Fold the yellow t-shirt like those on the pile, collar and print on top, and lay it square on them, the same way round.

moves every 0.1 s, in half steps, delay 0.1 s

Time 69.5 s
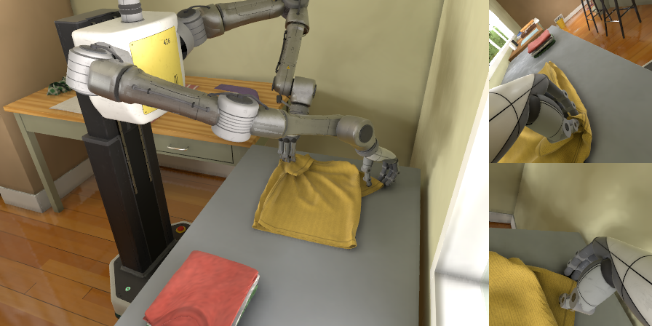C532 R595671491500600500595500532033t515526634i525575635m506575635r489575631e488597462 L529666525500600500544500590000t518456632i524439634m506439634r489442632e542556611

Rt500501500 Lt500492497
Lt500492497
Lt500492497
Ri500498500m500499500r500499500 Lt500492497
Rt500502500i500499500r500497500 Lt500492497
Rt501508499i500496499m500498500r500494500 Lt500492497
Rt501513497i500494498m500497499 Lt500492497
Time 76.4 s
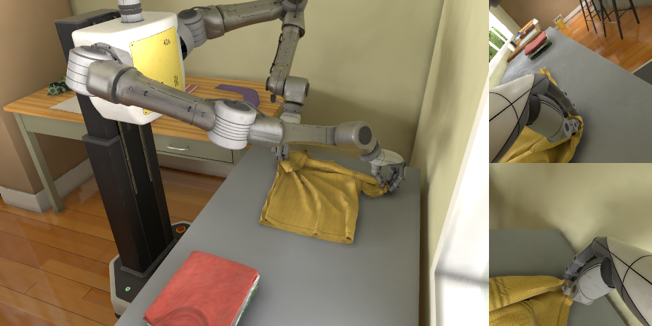C532 R599669483510599502598490516000t518544633i524560635m507559635r489555631e486599456 L524667530500600500544500590000t518456632i524439634m506439634r489442632e541559618

Rt498493500i500507499m500509500r500509500 Lt500492497
Rt497483501i500515500m500516501r500520501 Lt500492497
Rt497480501i500517501m500514501r500515500 L496498499t500492497
Rt498486501i500511501m500509501 Lt500492497
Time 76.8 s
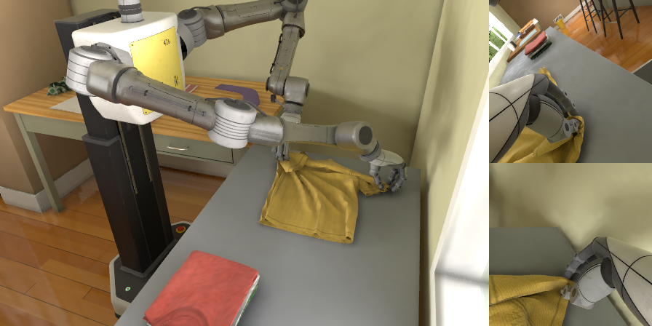C532 R599670483508600502598491516019t516534634i525569635m507571635r489569632e486598457 L524667530500600500544500590000t518456632i524439634m506439634r489442632e541560618

Rr500505499 Lt500492497
Lt500492497
Rr500503500 Lt500492497
Lt500492497
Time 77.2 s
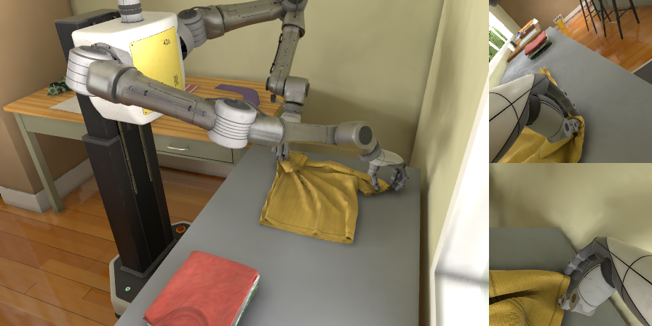C532 R599670482508600502598491516035t514524634i525576636m507576636r489576631e486598457 L524667530500600500544500590000t518456632i524439634m506439634r489442632e541559618

Lt500492497
R494494500 Lt500492497
R494492500m500501500r500501500 Lt500492497
R494484498 Lt500492497
R494474498 Lt500492497
R492460500t500499500i500501500m500501500r500501500 Lt500492497
